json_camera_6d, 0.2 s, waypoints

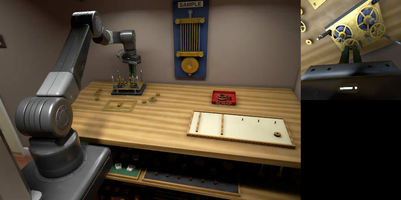R -103 -155 1344, 8 88 47, -80 -22 56, 10. Base. Camera 592, -8 -88 -47
{"arm": {"position": [-0.103, -0.155, 1.344], "rotation": [-0.595, 0.421, -0.685, -0.800, -0.223, 0.557], "gripper": 0.010}, "base": [0.000, 0.000, 0.000]}

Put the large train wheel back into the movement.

{"arm": {"position": [-0.101, -0.151, 1.347], "rotation": [-0.594, 0.425, -0.682, -0.800, -0.224, 0.557], "gripper": 0.000}, "base": [0.000, 0.000, 0.000]}
